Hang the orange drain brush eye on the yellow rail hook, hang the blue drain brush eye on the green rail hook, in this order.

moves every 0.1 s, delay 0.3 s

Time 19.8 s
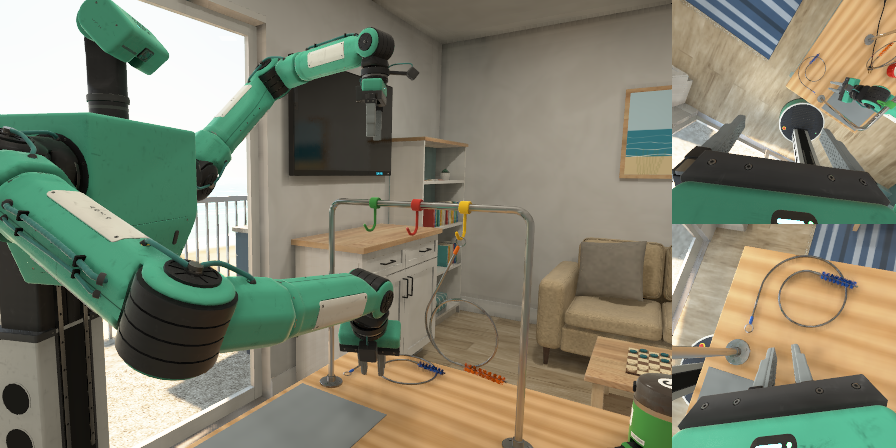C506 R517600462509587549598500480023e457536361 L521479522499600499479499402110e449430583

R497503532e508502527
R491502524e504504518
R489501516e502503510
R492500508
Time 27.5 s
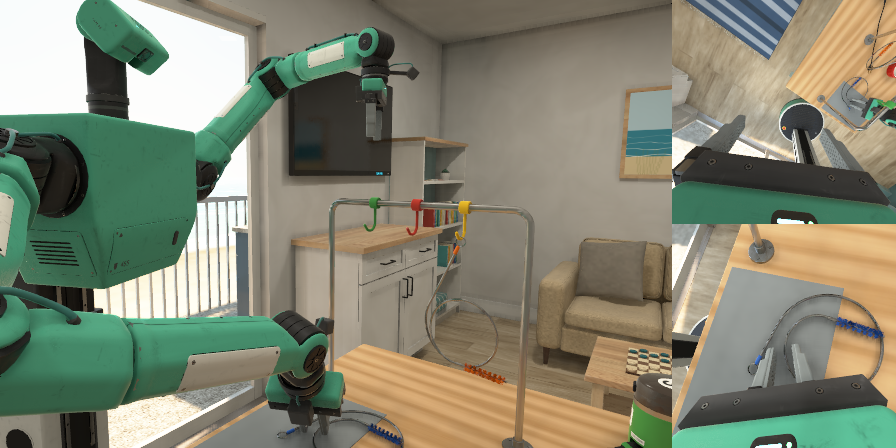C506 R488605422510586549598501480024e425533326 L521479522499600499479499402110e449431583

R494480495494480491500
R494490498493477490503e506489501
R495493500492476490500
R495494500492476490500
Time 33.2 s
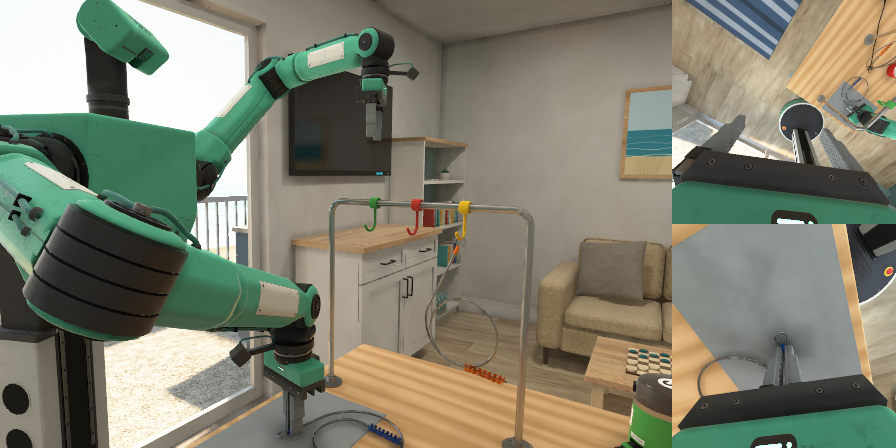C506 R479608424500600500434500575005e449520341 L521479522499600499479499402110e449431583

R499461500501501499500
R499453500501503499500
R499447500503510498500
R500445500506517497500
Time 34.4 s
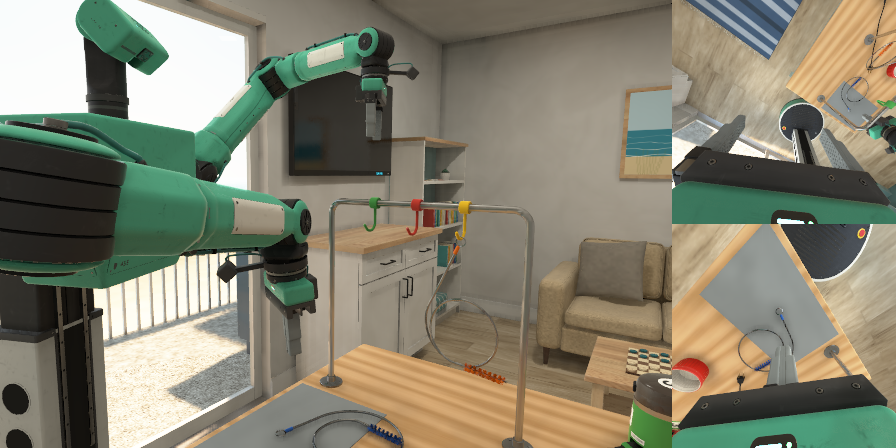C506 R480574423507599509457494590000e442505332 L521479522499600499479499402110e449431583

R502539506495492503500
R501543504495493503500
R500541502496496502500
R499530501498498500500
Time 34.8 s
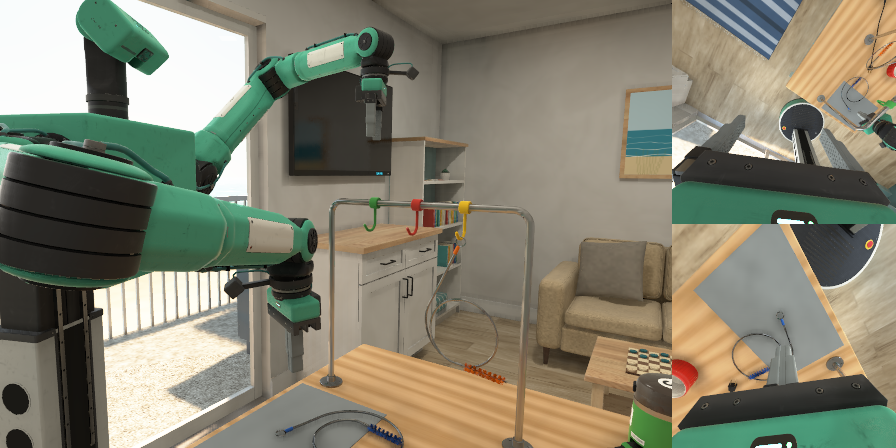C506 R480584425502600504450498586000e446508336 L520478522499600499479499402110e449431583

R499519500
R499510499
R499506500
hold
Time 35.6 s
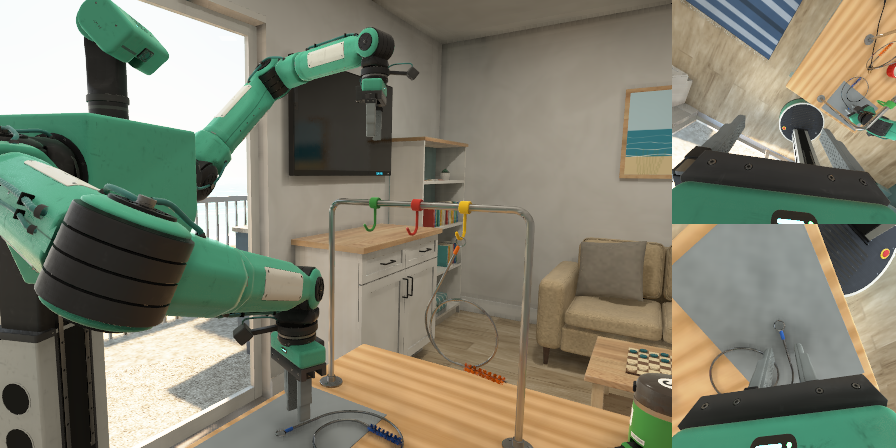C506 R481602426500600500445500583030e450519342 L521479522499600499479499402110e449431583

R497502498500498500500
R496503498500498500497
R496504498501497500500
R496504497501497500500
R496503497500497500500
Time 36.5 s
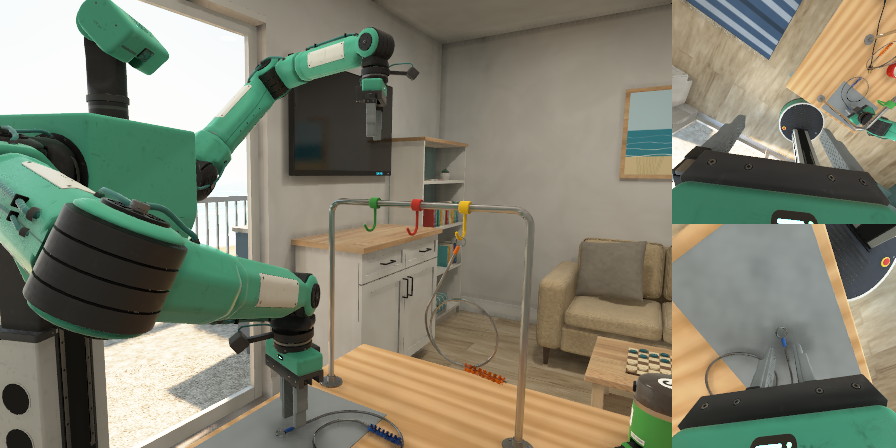C506 R479605425500600500439500580027e449519341 L521478522499600499479499402110e449431583

R499504499500499500500
R500504500
R500505501
R500505501
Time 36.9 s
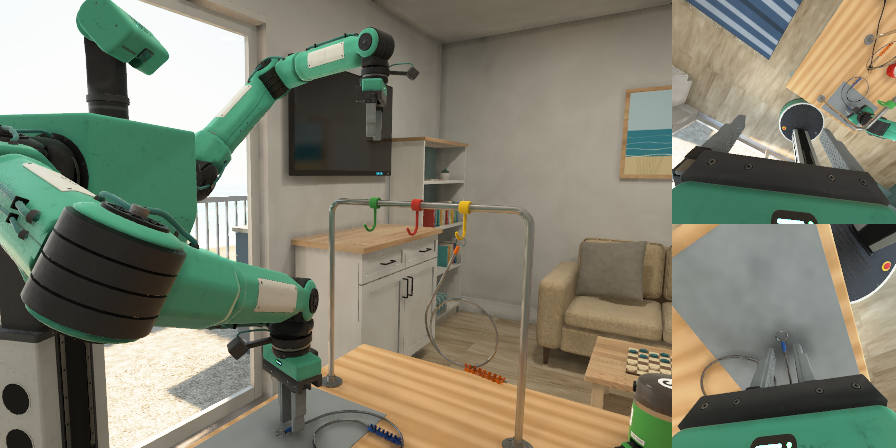C506 R478607424500600500437499578027e449520341 L521479522499600499479499402110e449431583

R501504501
R499499500
hold
hold
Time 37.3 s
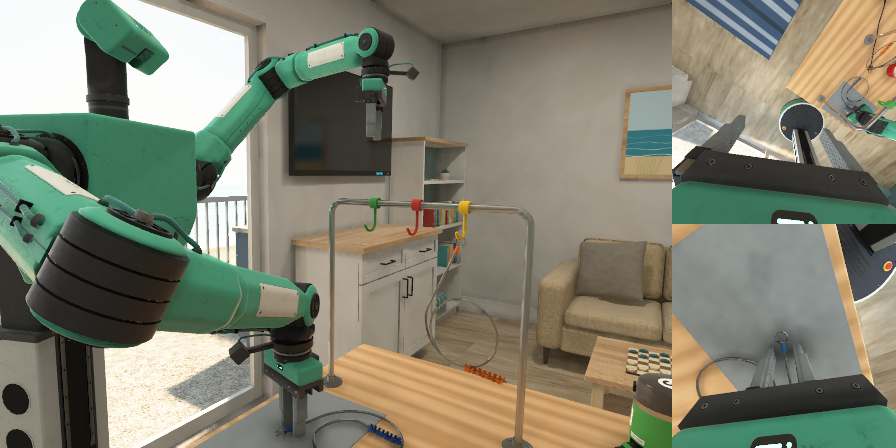C506 R479608425499600500437500578027e449522342 L520478522499600499479499402110e449431583

hold
hold
hold
R499499499500500500473
hold
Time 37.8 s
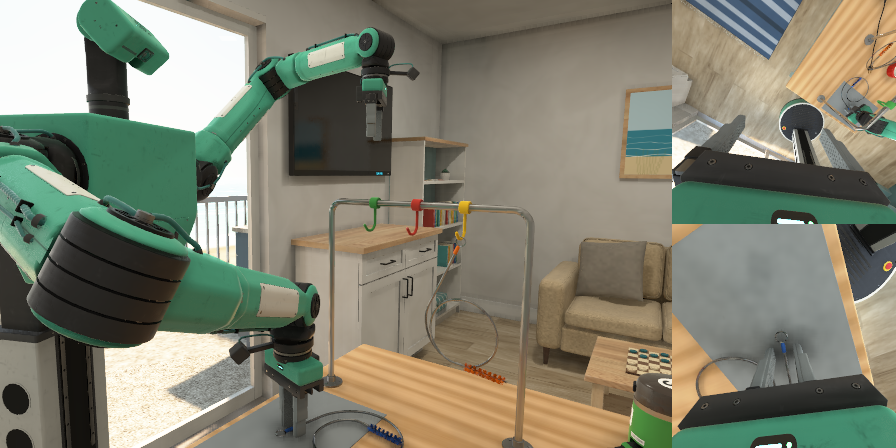C506 R479608425499600500437500578027e449522342 L521479522499600499479499402110e449431583

R499499500500500499500
hold
hold
hold
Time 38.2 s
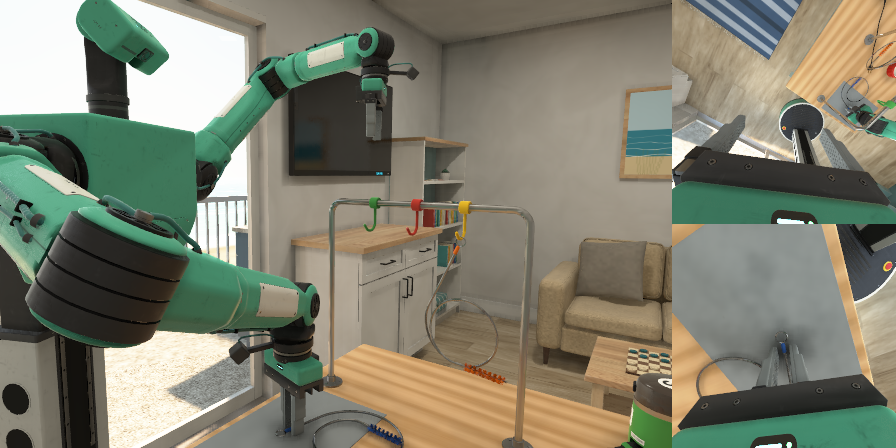C506 R479608425499600500437499578006e449521342 L521479522499600499479499402110e449431583

R499487499
R499472500
R499458500501501500500
R499449500502504500500
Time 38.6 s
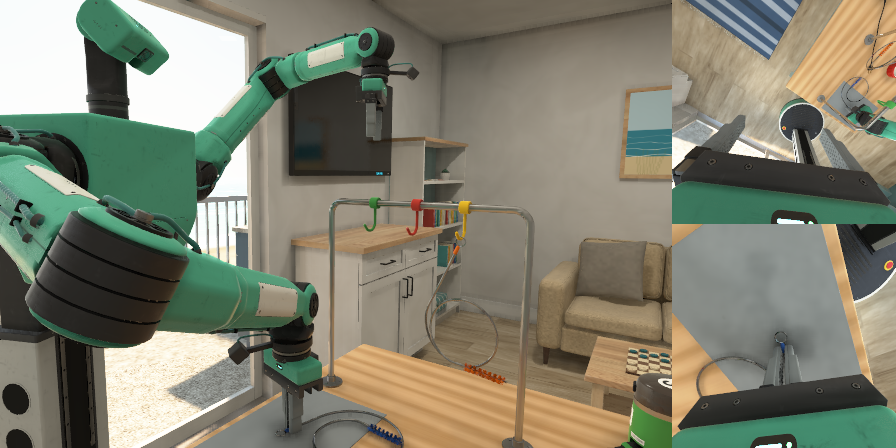C506 R479608425500600500437500578005e449522342 L521479522499600499479499402110e449431583

R500443500504512498500
R501443499506519497500
R501448498508523496500
R501455498510525497500
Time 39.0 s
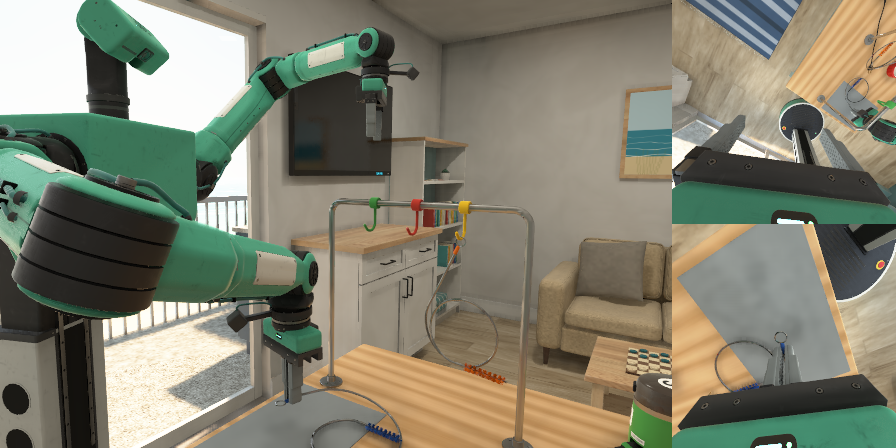C506 R479592425501600502439499579005e448513339 L521479522499600499479499402110e449431583

R501460497511525498500e482486484
R503462496511524498500
R503464497511524499500
R503467497511524500500
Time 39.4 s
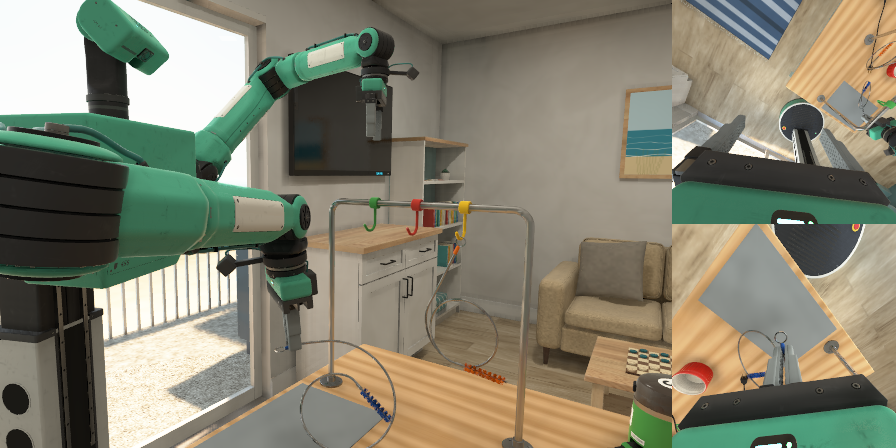C506 R480568424508599513472490595005e439503330 L521479522499600499479499402110e449431583

R504468497512524500500
R505470496512523500500
R505472496513523501500
R506474498513522502500
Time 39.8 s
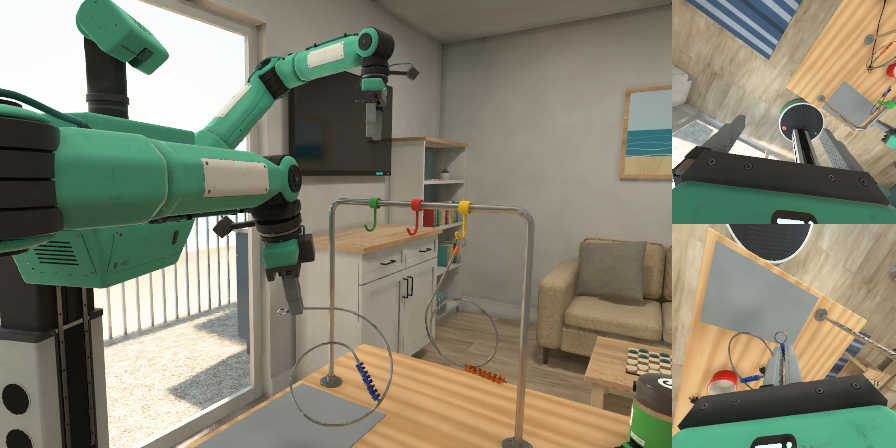C506 R481555423515596523503476597005e434501325 L521479522499600499479499402110e449430583

R507476499514522503500
R508477500514522504500e490498494
R509478501515522504500e491497495
R510480502515521504500e492499495
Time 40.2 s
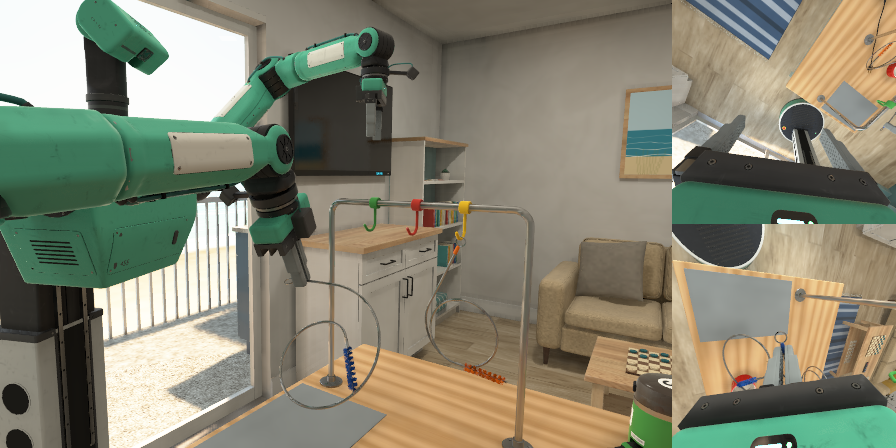C506 R484543422524591534536460584005e427499321 L520478522499600499479499402110e449430583

R510482503516520505500
R511484505516520506500
R512486507516520507500
R514487510517519507500
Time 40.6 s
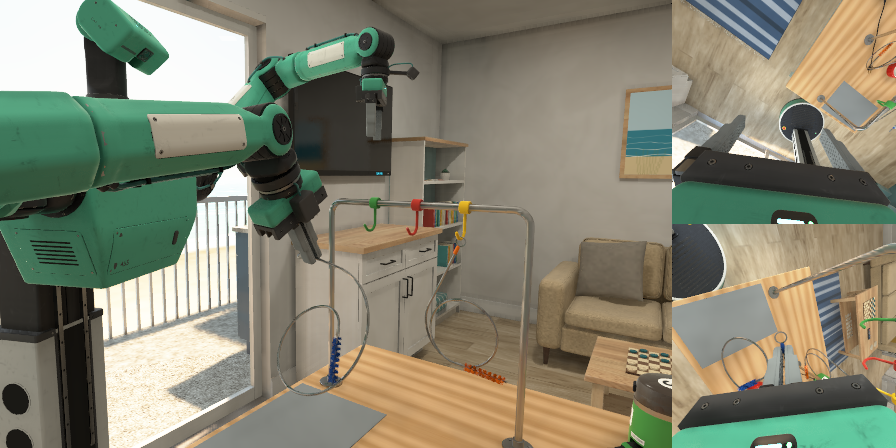C506 R489533422532583545565446553005e422499318 L521478522499600499479499402110e449430583

R515489512517518507500
R516490514517518508500
R517491517517517508500
R518493519516515507500e515503509
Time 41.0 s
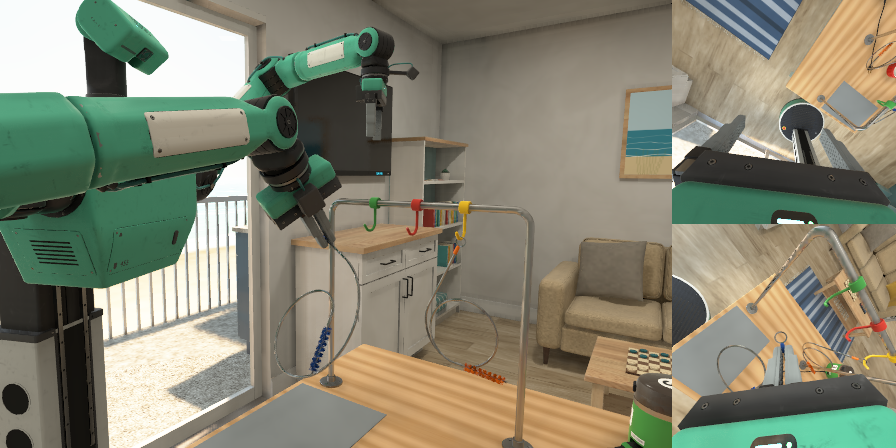C506 R494527425537576553581445522005e423500319 L521478522499600499479499402110e449430583

R518495520512510505500
R516496518507506503500
R509498511503503501500
R502499504
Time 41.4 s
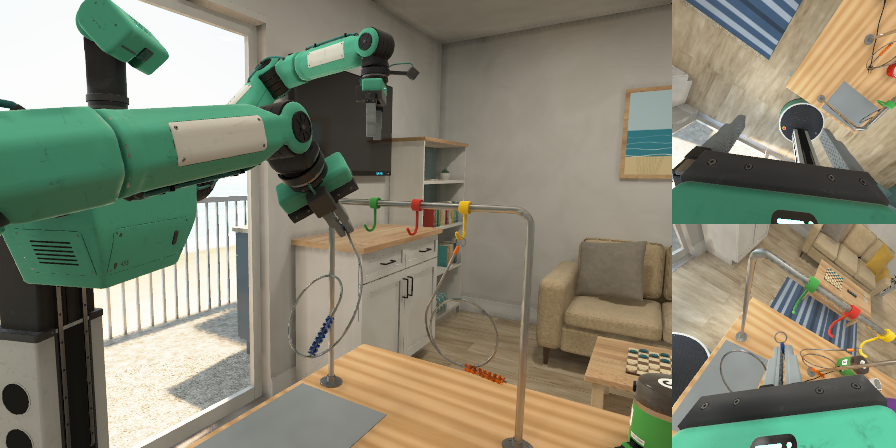C506 R502524432543567561588454488005e428502321 L521479522499600499479499402110e449431583

hold
R497499499500500500500
hold
hold
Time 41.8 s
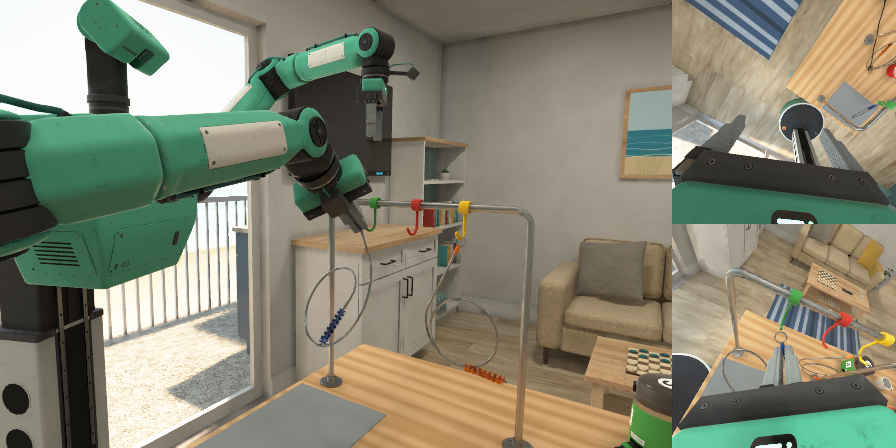C506 R507524437545564562588458480005e432502325 L521479522499600499479499402110e449431583

hold
hold
R503503506503500499500
R506507511505500497500
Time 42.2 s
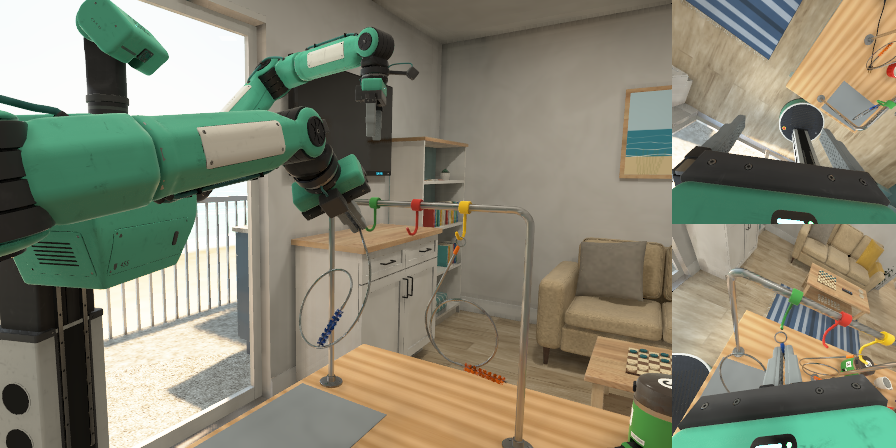C506 R507523437545564562588458480005e432502324 L521478522499600499479499402110e449431583

R507509512506500496500
R506508510505500496500
R505508508505500497500
R503507507504500497500
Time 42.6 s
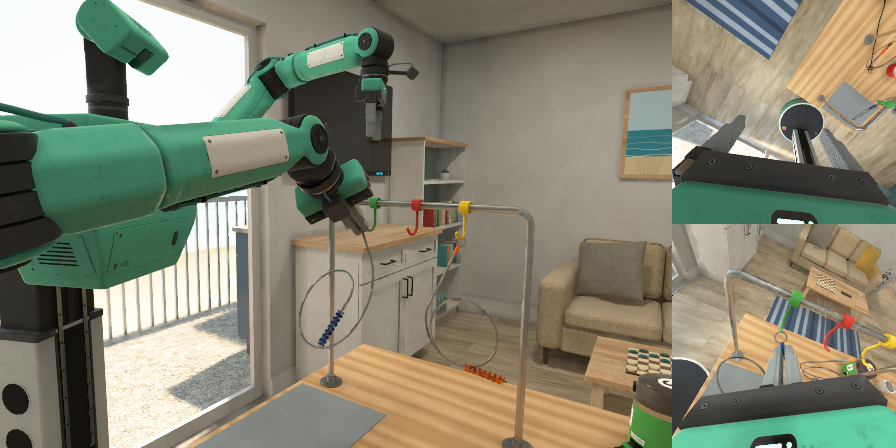C506 R508525439546561565588457478005e434505325 L520478522499600499479499402110e449431583

R503507507504500497500
R503507508505500496500
R504505507508500495500
R504503506510500493500
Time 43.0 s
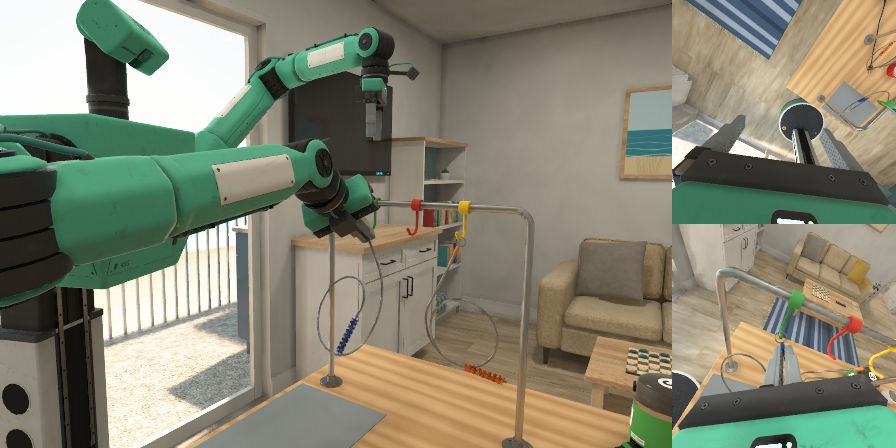C506 R511529443549554569585454475005e435510327 L521479522499600499479499402110e449431583

R503502505511500492500
R502502505511500492500
R502501504508500494500
R501500503505500496500
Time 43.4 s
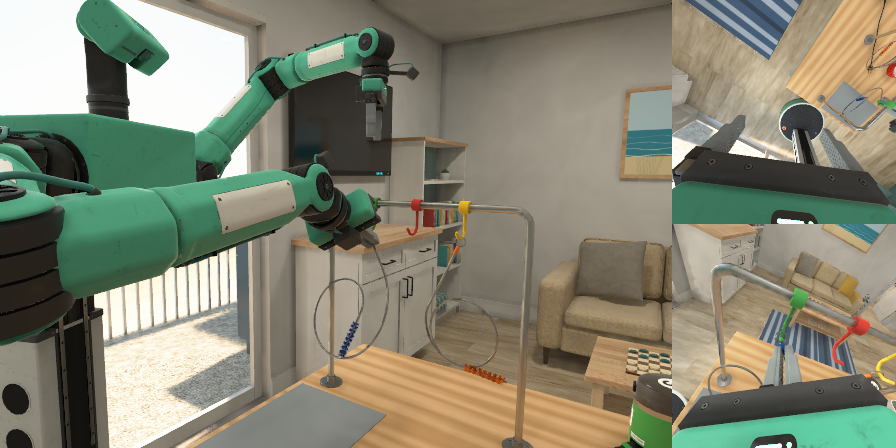C506 R513531446552542574582451470005e434517327 L521479522499600499479499402110e449431583

R500499502503500498500e500503501
Re501499501
hold
hold
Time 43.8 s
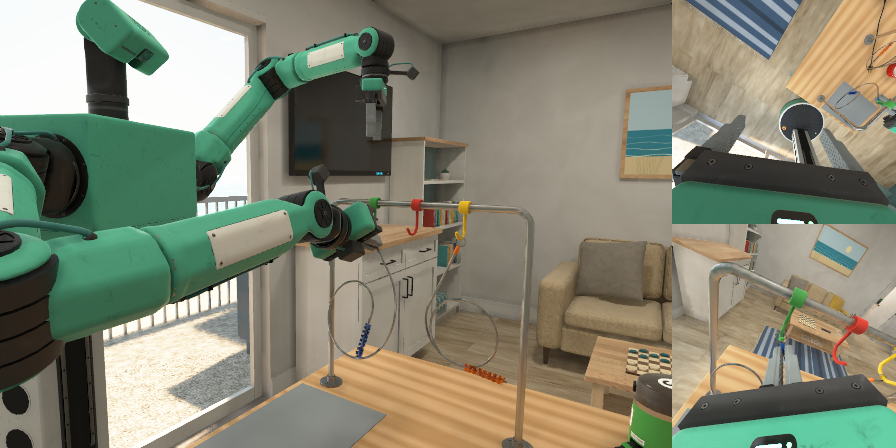C506 R515532448555528578578448464005e432525328 L521478522499600499479499402110e449431583

hold
hold
hold
hold
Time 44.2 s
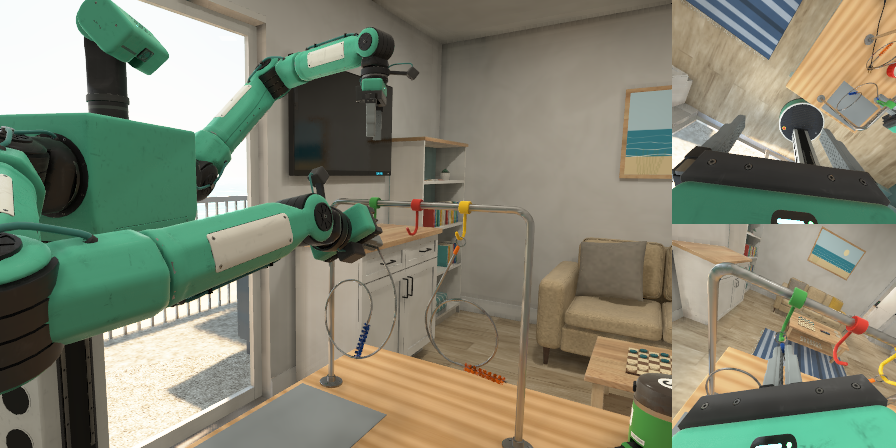C506 R515532448555527579577448463005e432525328 L521479522499600499479499402110e449431583

R498499500500500500524
hold
hold
hold
R496498496499500500500
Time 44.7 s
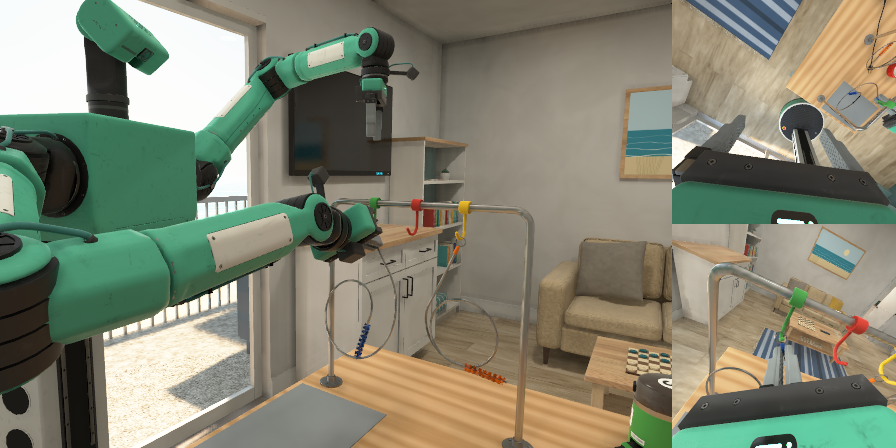C506 R515532448555527579577448463013e432525328 L521479522499600499479499402110e449431583

R491495489498500501500
R484491480497500502500
R479488473496500503500
R476486469495500503500
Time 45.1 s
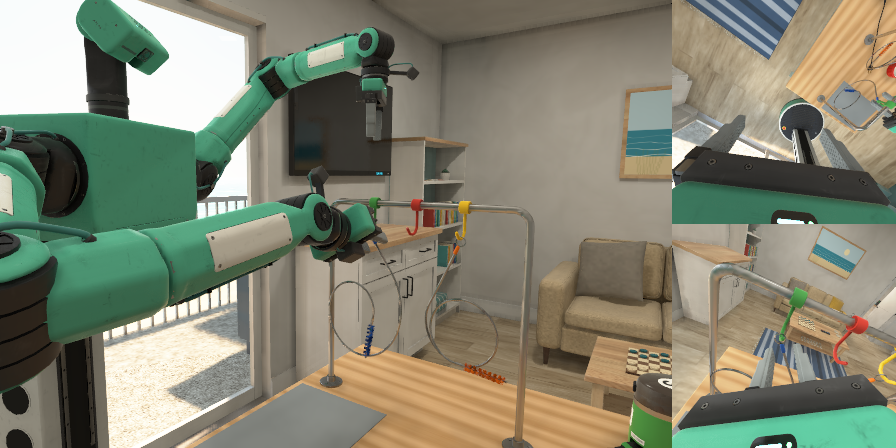C506 R514532447555528579577448464029e431524327 L521479522499600499479499402110e449431583

R475486468495500504500e470476481
R478488472495500504500e472478483
R483490477496500503500
R489493486
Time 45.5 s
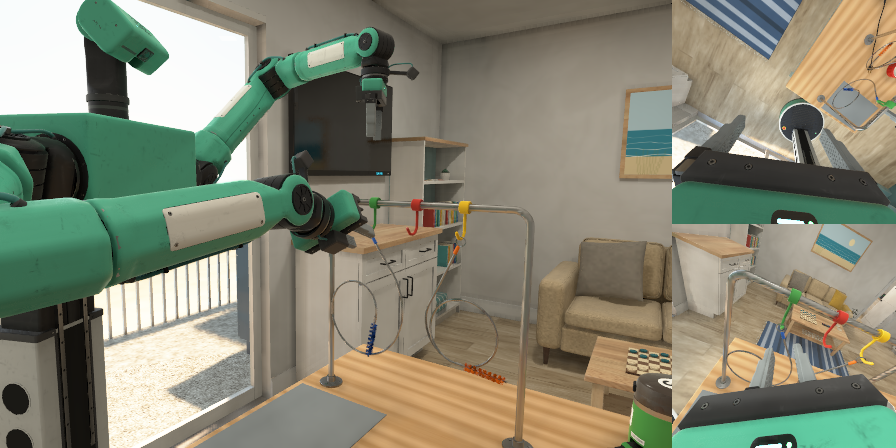C506 R507528436554534577579449466029e422516319 L520478522499600499479499402110e449431583

R494496494
R498499500499499500500
hold
hold
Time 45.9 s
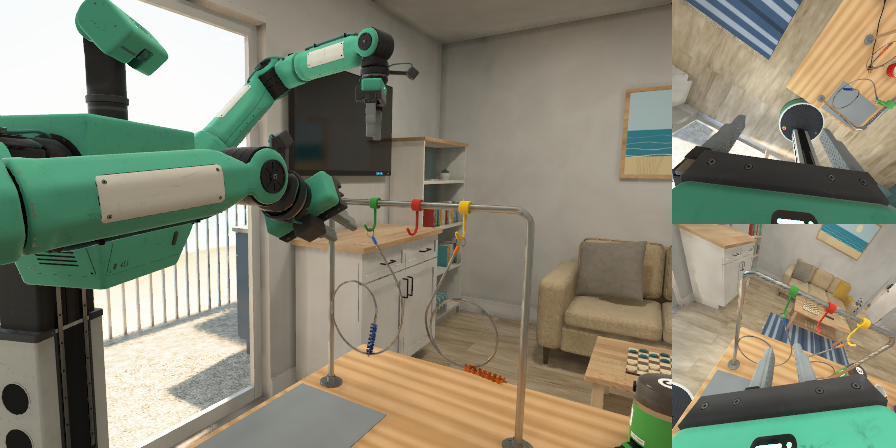C506 R500524426553540574581451469029e411509314 L520478522499600499479499402110e449431583

hold
hold
hold
hold
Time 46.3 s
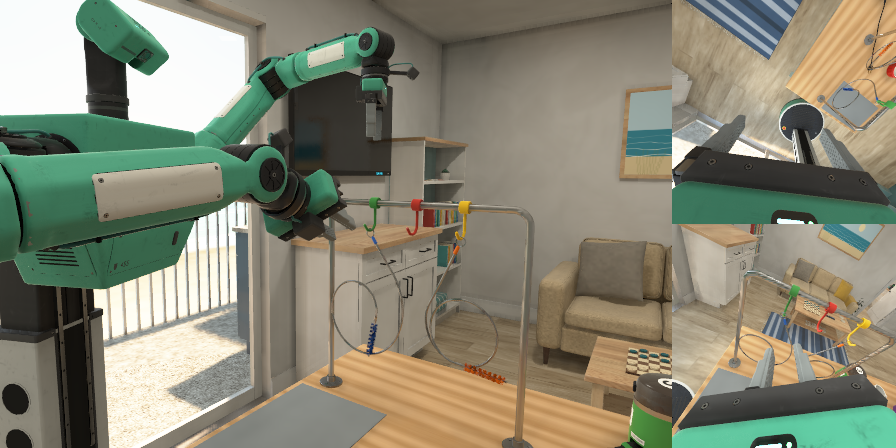C506 R499523426552541575582451470029e411509314 L521479522499600499479499402110e449431583

hold
hold
hold
hold
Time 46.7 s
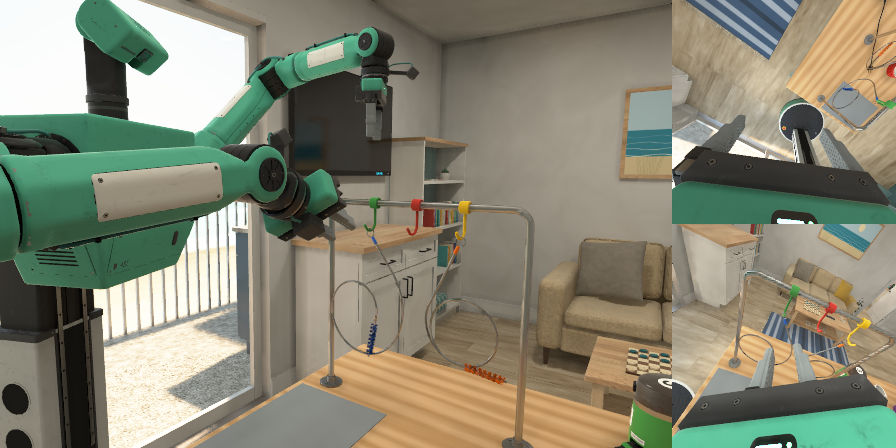C506 R499523426552541575582451470029e411509314 L521478522499600499479499402110e449431583

hold
hold
hold
hold
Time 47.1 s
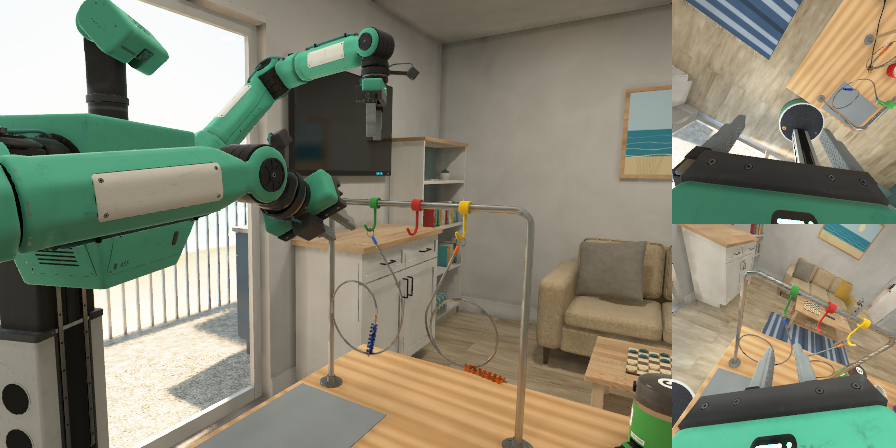C506 R499523426552541575582451470029e411509314 L521478522499600499479499402110e449431583

done
